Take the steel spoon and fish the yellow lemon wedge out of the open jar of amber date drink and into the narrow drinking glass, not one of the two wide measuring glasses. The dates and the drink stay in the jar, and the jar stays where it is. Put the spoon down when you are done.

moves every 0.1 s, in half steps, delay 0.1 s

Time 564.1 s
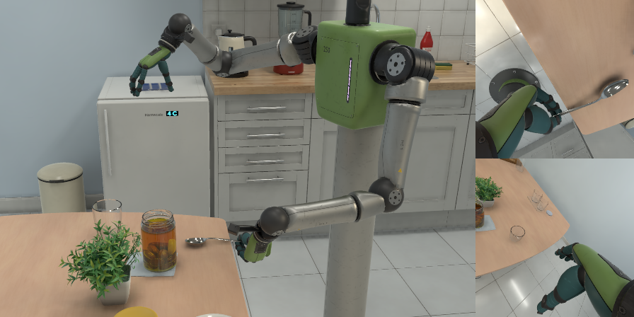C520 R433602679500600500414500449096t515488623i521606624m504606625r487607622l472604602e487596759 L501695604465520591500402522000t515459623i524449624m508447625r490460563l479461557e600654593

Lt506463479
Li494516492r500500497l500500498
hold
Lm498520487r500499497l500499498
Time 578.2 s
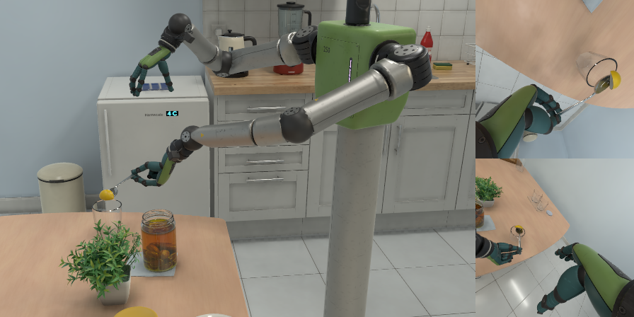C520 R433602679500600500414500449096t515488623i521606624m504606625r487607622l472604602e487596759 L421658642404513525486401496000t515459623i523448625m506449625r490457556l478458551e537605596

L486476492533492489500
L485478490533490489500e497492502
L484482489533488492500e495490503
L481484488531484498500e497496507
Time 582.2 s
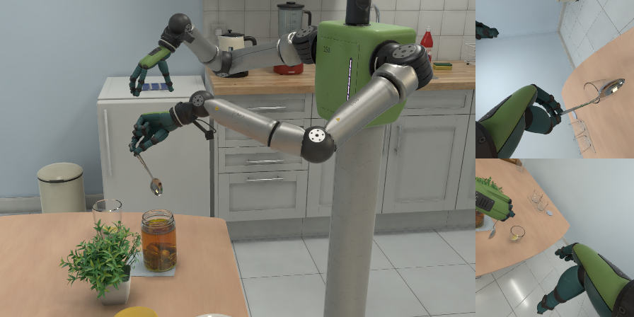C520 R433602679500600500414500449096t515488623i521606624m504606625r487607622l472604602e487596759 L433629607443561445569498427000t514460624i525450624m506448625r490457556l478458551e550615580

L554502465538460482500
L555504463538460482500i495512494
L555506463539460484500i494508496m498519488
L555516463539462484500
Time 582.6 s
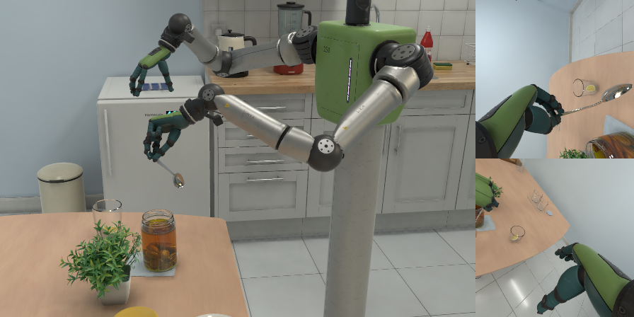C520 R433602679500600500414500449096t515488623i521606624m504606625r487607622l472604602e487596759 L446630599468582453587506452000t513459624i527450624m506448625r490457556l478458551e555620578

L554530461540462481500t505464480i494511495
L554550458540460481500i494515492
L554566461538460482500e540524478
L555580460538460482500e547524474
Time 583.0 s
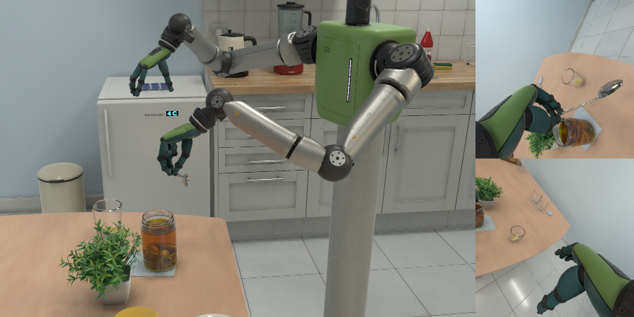C520 R433602679500600500414500449096t515488623i521606624m504606625r487607622l472604602e487596759 L457639593489595472597505478000t514459624i526449625m506448625r490457556l478458551e560625577

L554588458538460482500i494513494
L554592458539462484500
L556592457539462484500
L557592459536462483500
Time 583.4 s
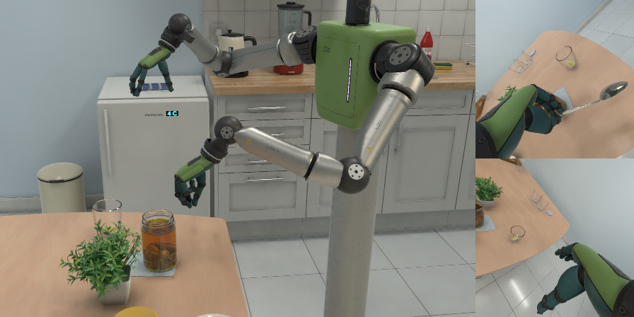C520 R433602679500600500414500449096t515488623i521606624m504606625r487607622l472604602e487596759 L470658584506600500600494507000t514459624i528449624m506448625r490457556l478458551e571632574

L554592461536462483500
L543588467530470487500
L536584474523476491500t506464480
L523570484515486493500
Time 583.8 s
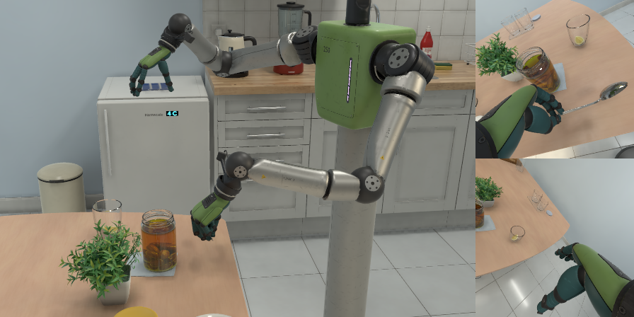C520 R433602679500600500414500449096t515488623i521606624m504606625r487607622l472604602e487596759 L482680577513595529593478530000t514459624i528449624m506448625r490457556l478458551e582641576

L511558491507492496500
L502540496i492514493
L503526501500500500500
L501514502
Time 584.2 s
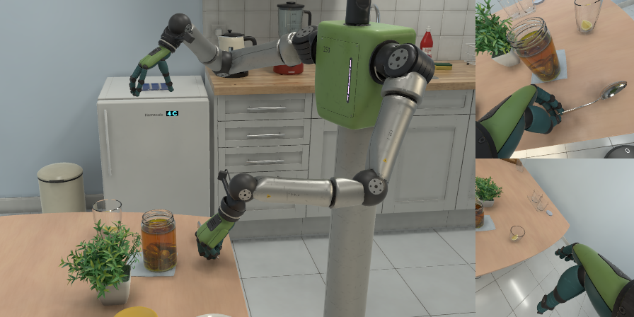C520 R433602679500600500414500449096t515488623i521606624m504606625r487607622l472604602e487596759 L484690576514593533591475533000t515459624i528449624m506448625r490457556l478458551e584642578

L498506501
hold
hold
Lt507464479i492515492
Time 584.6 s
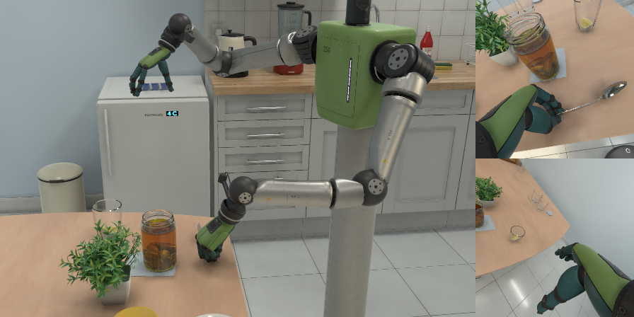C520 R433602679500600500414500449096t515488623i521606624m504606625r487607622l472604602e487596759 L483690576514593533591475532000t515459624i528449624m506448625r490457556l478458551e584642578

hold
L500502500t505472486i495512494m498515491
Lt501490497i502507498m500505498
Lt499501500i505502499m500499500
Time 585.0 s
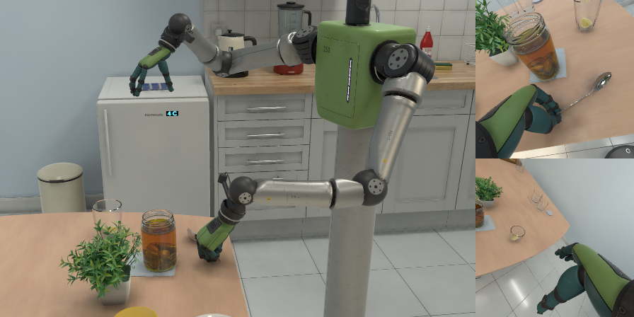C520 R433602679500600500414500449096t515488623i521606624m504606625r487607622l472604602e487596759 L483691576514594533591475532000t516459624i523447625m507449625r490457556l478458551e584642578

Lt498501500i502501499m499498500
Lt499501499i502499499m500497500
Lt499501499i501498499m500496500
Lt499505500i501494500m500492501r500501501l500501501
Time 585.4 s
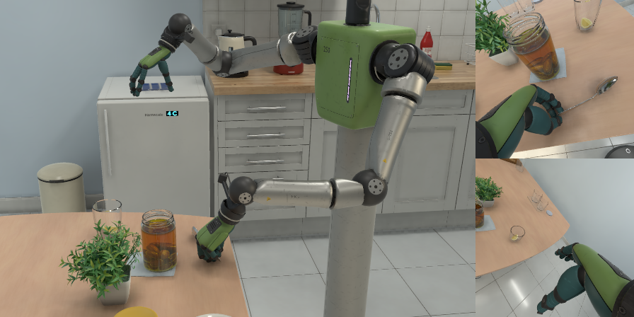C520 R433602679500600500414500449096t515488623i521606624m504606625r487607622l472604602e487596759 L483691576514593533591475532001t515462624i527446624m507447625r490457556l478458551e584642578

L500500500t500512500i500487500m500485500r500501502
Lt500513501i497484501m500482501r500502506l501502505
Lt500507500i498491501m499483501r500501504l501501504
Li497498501m499487502r500502506
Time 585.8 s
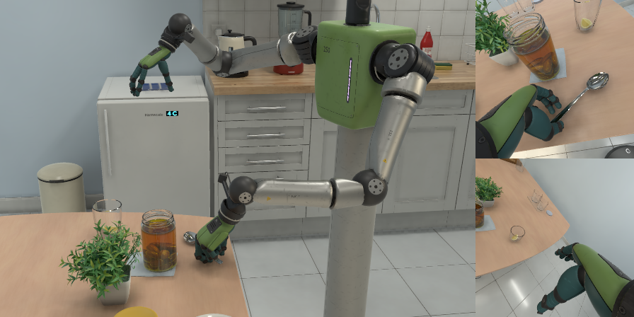C520 R433602679500600500414500449096t515488623i521606624m504606625r487607622l472604602e487596759 L483690576514594533591475532026t515474624i526432625m506435623r490459560l479460554e584642578

Lt500499500r500501505l501502503
Lm500491503
L502498499i499501500m500492503l500501502
L502490499m500493504r500500501l500500501
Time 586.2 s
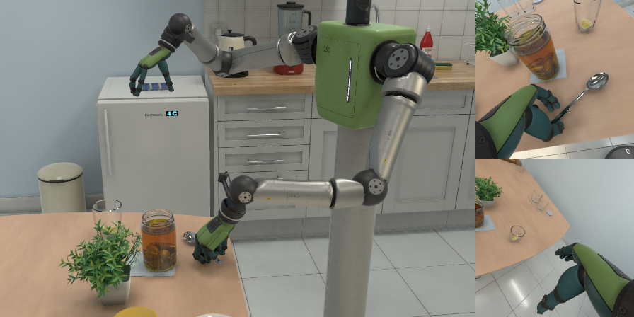C520 R433602679500600500414500449096t515488623i521606624m504606625r487607622l472604602e487596759 L483690576514594533591475532028t515474624i524432626m506429624r490460565l479462558e584642578

L501476502l500499501
L502462503m501499502
L509446507m501506499l500499501
L514434512m500508499
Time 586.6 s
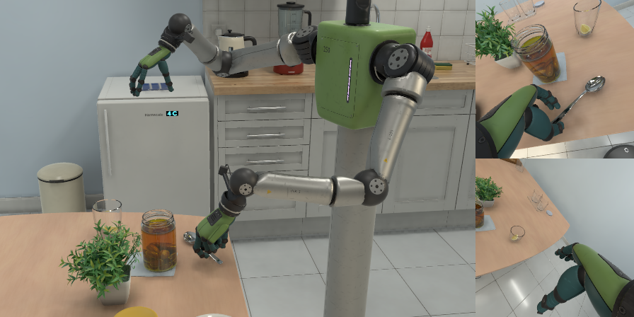C520 R433602679500600500414500449096t515488623i521606624m504606625r487607622l472604602e487596759 L484684577514594533591475532030t515474624i524433626m506425627r490460566l479461559e584642577

L522422517
L528416523m500503499
L529418525
L528426523
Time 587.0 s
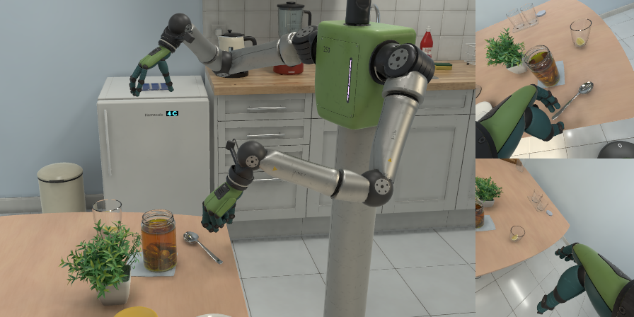C520 R433602679500600500414500449096t515488623i521606624m504606625r487607622l472604602e487596759 L489667581513594533591476532026t515474624i524433626m506432626r490460566l479461559e586641574

L520444518502500499500
L512464512
L506482506
hold
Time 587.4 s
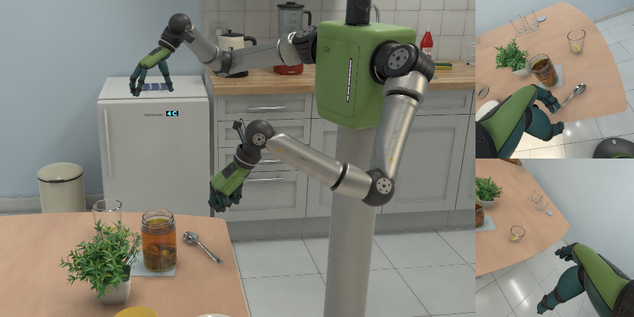C520 R433602679500600500414500449096t515488623i521606624m504606625r487607622l472604602e487596759 L493656584514593533591475532026t515474624i524433626m506432625r490460566l479461559e586640573

hold
hold
hold
hold
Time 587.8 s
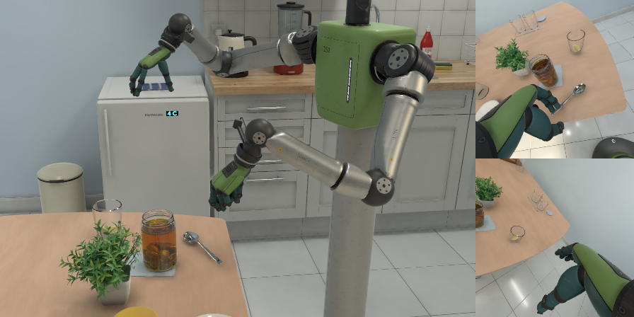C520 R433602679500600500414500449096t515488623i521606624m504606625r487607622l472604602e487596759 L493656585514593533591475532026t515474624i524433626m506432625r490460566l479461559e586640573

hold
hold
hold
hold
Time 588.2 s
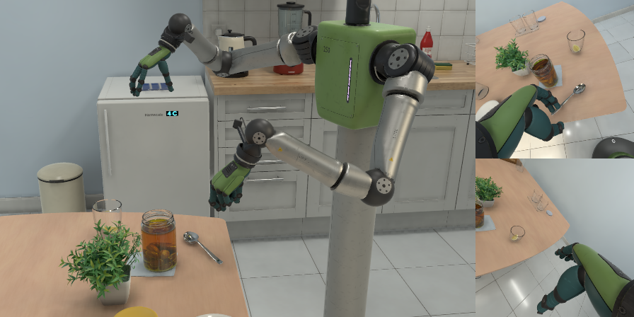C520 R433602679500600500414500449096t515488623i521606624m504606625r487607622l472604602e487596759 L493656585514593533591475532026t515474624i524433626m506432625r490460566l479461559e586640573

hold
hold
hold
hold
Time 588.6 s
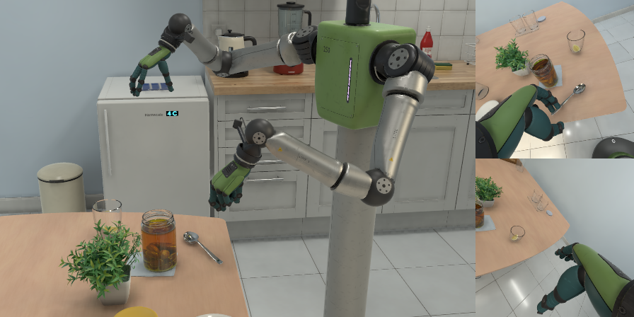C520 R433602679500600500414500449096t515488623i521606624m504606625r487607622l472604602e487596759 L493656585514593533591475532026t515474624i524433626m506432625r490460566l479461559e586640573

hold
hold
hold
hold
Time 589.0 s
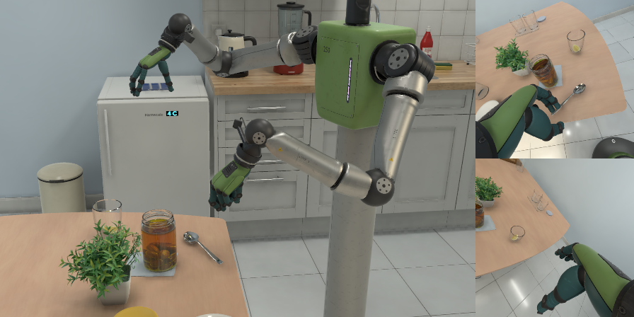C520 R433602679500600500414500449096t515488623i521606624m504606625r487607622l472604602e487596759 L493656585514593533591475532026t515474624i524433626m506432625r490460566l479461559e586640573

done
